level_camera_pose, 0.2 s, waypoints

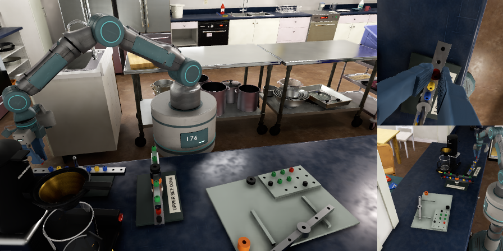R -565 593 752, 1 100 0, -2 0 100, 14. Base. Camera 720, -1 52 86, 100 1 0
R359648438501600500498500600014 B500500500

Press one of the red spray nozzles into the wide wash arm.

R356650438500600500498500600000
